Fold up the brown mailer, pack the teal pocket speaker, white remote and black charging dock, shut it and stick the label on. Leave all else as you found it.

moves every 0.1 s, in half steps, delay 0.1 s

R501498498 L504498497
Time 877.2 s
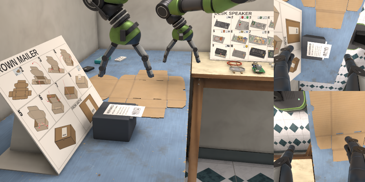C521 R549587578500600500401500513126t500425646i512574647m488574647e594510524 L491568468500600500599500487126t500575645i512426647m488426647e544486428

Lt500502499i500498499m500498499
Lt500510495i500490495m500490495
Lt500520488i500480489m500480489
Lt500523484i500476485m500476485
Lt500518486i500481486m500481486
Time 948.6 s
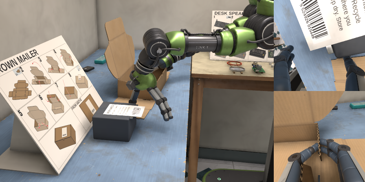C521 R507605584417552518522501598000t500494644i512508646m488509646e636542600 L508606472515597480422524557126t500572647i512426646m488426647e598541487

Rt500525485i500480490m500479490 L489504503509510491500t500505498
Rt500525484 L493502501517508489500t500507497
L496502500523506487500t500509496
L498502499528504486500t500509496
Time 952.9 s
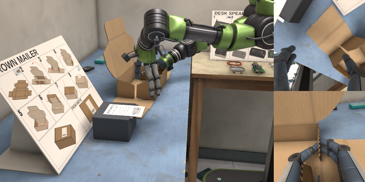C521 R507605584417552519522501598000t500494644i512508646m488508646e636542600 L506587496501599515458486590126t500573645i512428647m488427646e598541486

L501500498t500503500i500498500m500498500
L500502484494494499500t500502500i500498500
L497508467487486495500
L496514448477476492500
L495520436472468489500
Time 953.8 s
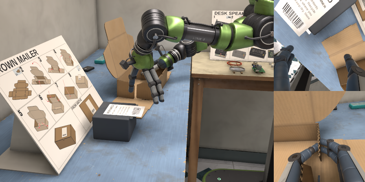C521 R507605584417552519522501598000t500494644i512508646m488508646e636542600 L504593478510599490434514574126t500575645i512426646m488426646e596541486

L494540438471470491500
L495552450476476494500
L498554470484486496500
L500548484
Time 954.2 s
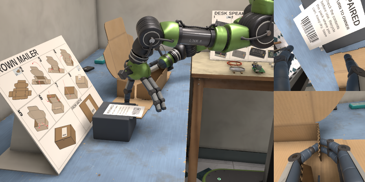C521 R507605584417552519522501598000t500494644i512508646m488508646e636542600 L504600471515597480427524563126t500575645i512426646m488426646e593540485

L501542494
L502536501
L505528512
L507516524
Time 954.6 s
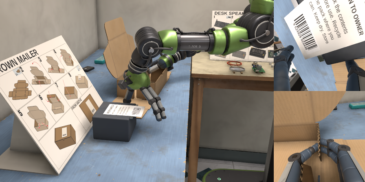C521 R507605584417552519522501598000t500494644i512508646m488508646e636542600 L504606470516596479426526563126t500575645i512426646m488426646e593540486

L509508525
L508504518
L507504513
hold
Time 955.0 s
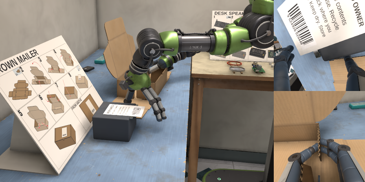C521 R507605584416552518522501598000t500494644i512508646m488508646e636542600 L504606473514597479425524561126t500573646i512426646m488426646e594540486

Lt500502499
Lt500503499
L508504506
Lt500504499
hold
Lt500505498
L506504506506504494500
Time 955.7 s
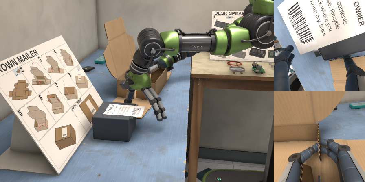C521 R507605584416552518522501598000t500494644i512508646m488508646e636542600 L504606473514597479424524561126t500573647i512426646m488426646e594540486

L506504506512506490500
L504502505521506486500t500505497
L503500504526506485500
L504500502530506482500t500506497
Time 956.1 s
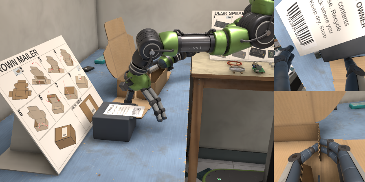C521 R507605584416552518522501598000t500494644i512508646m488508646e636542600 L504607472519597487425523562126t500573646i512426646m488426646e591540485

L503498504532506483500
L503498504531508485500t500507497
L503496506531508485500t500507497
L502494508528508486500t500508496
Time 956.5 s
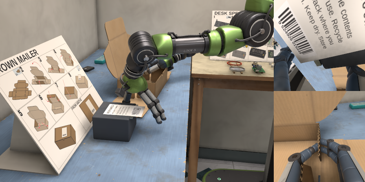C521 R507605584416552518521501598000t500494644i512509646m488508646e637542600 L504606472526597500427519565126t500573646i512426646m488426646e584537481

L505492512527508487500
L505490512524508488500t500508497
L502488508521506491500
L502486508518506492500t500502499
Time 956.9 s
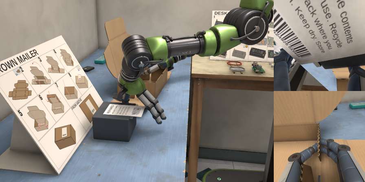C521 R507605584416552518522501598000t500494644i512508646m488508646e637542600 L504605473532594513429515569126t500580643i512426646m488426646e579535478

L502484513t500500499
L505480516506504497500t500499500
L508478523501502498500t500499501
L510478528497502501500t500499501
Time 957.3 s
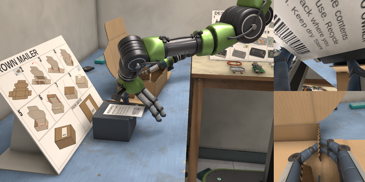C521 R507605584416552518522501598000t500494644i512509646m488508646e637542600 L504603475535592518431513571126t500579643i512426646m488426646e578535478

L512480533491502504500t500498501
L511478535491508509500t500496502i500502501m500503501
L507470538493518517500t500492503i500505502m500506502
L503462540498530524500t500486504i500510503m500511503
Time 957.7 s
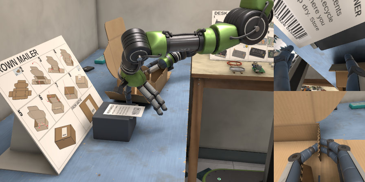C521 R507605584416552518522501598000t500494644i512508646m488508646e637542600 L506598480532594513432513572126t500574646i512428647m488428647e583537481

L502458544503536529500t500478505i500517504m500517504
L501458546505536530500t500480504i500516503m500516503
L500462547507530529500t500474502i500521502m500520502
L501468548508526527500t500486500i500511500m500511500
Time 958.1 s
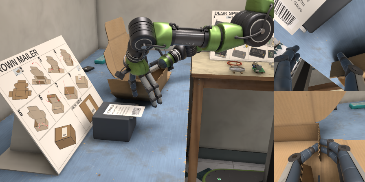C521 R507605584416552518522501598000t500494644i512508646m488508646e637542600 L505593486520598510444503583091t500552651i512444651m488445651e589539484

L500472550510524528500t500485498i500513499m500512499
L501478546510522528500t500496497i500505498m500505498
L500482538507518524500t500530493i500481496m500481496
L501488528507512517500t500538492
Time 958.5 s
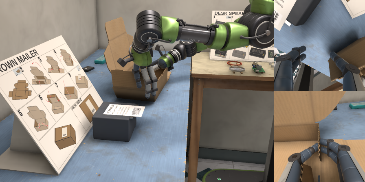C521 R507605584416552518522501598000t500494644i512508646m488508646e637542600 L505588495505599514458489590073t500543649i512454650m488454649e595540486

Lt500536491
Lt500521492
Li500498499
Lt500504499
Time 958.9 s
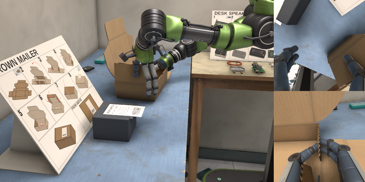C521 R507605584416552518522501598000t500494644i512508646m488508646e636542600 L505587497501599516461486591124t500577640i512437647m488437647e596541486

Lt500499501
Lt500492504
L499498506500504504500t500484506i500504501m500504501
L498496512501510507500t500478507i500509502m500509502
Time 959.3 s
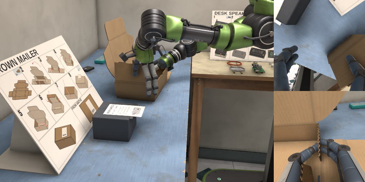C521 R507605584416552518522501598000t500494644i512508646m488508646e636542600 L505587497501599516461486591117t500571643i512437647m488437647e596541486

L497494523501518514500t500472504i500517502m500517502
L495492531504522518500t500473501i500518501m500518501
L492492536505526521500t500474498i500520499m500520499
L490494540508530523500t500481496i500516498m500516498
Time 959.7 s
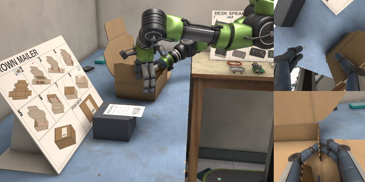C521 R507605584416552518522501598000t500494644i512508646m488508646e636542600 L504586501495598517471482594071t500542647i512454649m488454649e597541487

L489498542508532523500t500520498i500489498m500489498
L489500542511532522500t500514499i500498499m500498499
L488502544511532522500t500522498i500491499m500491499
L489502542512530520500t500512498
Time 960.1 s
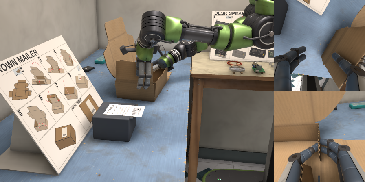C521 R507605584416552518522501598000t500494644i512508646m488508646e636542600 L502586508486596525493474596074t500548645i512457647m488457647e596541487

L490506540511528517500t500512499i500495500m500495500
L491508538513526514500t500504500i500499500m500499500
L493510539512526511500t500501500m500501500
L493512539513524509500t500497500i500504500m500504500
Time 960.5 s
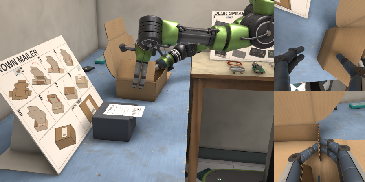C521 R507605584416552519522501598000t500494644i512508646m488508646e636542600 L500587515482592534510467594083t500553645i512453647m488453647e594540487

L493514539511524508500t500494501
L493514539511522508500t500493501i500505500m500505500
L496514534509518509500t500494501i500504500m500504500
L497514530507512508500t500495500i500505500m500505500
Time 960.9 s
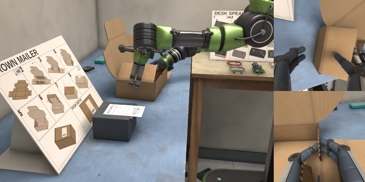C521 R507605584416552519522501598000t500494644i512508646m488508646e636542600 L499589521482589542524462589069t500544646i512458647m488458647e590539488

L502514526t500495500i500504500m500504500
L504514522503500504500t500496500i500503500m500503500
L505514521503498504500t500486498i500511499m500511499
L505514521t500482497i500515498m500515498
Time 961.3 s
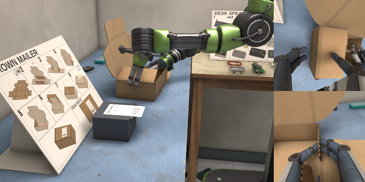C521 R507605584416552519522501598000t500494644i512508646m488508646e636542600 L499591525481587545527461588059t500538645i512462647m488462647e590539488

L506514519497496505500t500474493i500521496m500521496
L507516517492496507500t500503502i500499501m500498501
L509518514480498512500t500511503
L513522514467498514500t500515504i500491502
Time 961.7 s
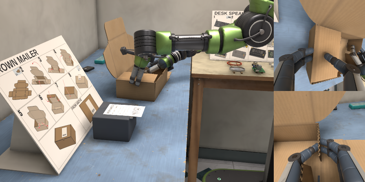C521 R507605584416552519522501598000t500494644i512508646m488508646e636542600 L499593528477588542526464590040t500528644i512472646m488470646e593540489

L515524510459498517500t500510502m500497501
L516524504456498519500t500500501i500502500m500503500
L519528499456498522500t500489498i500508499m500508499
L519530494461498522500t500477493i500516496m500516496
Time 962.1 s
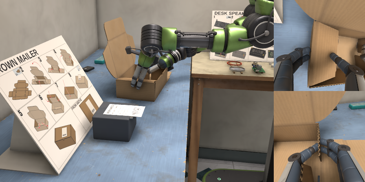C521 R507605584416551519522501598000t500494644i512508646m488508646e636542600 L501597529467592521528489595047t500534646i512470646m488469647e600541491

L515526492469500520500t500479494
L514520491478500516500t500483495i500517496m500516496
L512516490486500513500t500490498i500518495m500517496
L511516492493500510500t500491498i500519495m500516496
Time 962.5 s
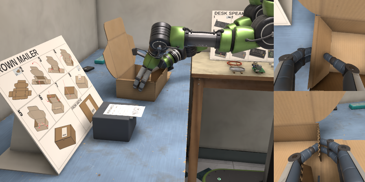C521 R507605584416551518522501598000t500494644i512508646m488508646e636542600 L503600527457590507528506596020t500516641i512479645m488479645e606542491

L511514492500500509500t500491498i500518495m500516496
L508512493504500505500t500491498i500518495m500515496
L508510493511500501500t500490497i500518494m500515495
L504508493514502499500t500490497i500518494m500515495
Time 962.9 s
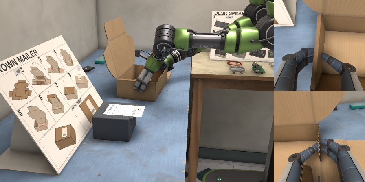C521 R507605584416551518522501598000t500494644i512508646m488508646e636542600 L503601525454588507528507596008t500510641i512485644m488486644e608542490

L505506496513502498500t500490496i500518494m500515495
L505506496t500489496i500517494m500515495
L504506497504500497500t500487495i500518493m500515495
Lt500486493m500515494
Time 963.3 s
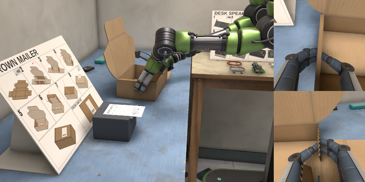C521 R507605584416551518522501598000t500494644i512508646m488508646e636542600 L503601524454588513528501596004t500510642i512489644m488489644e608542490

Lt500484493i500519492m500516494
Lt500483492i500519491m500516493
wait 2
Rt500513493i500489495m500489495
Rt500499500i500499500m500499500
Rt500499500i500501500m500501500
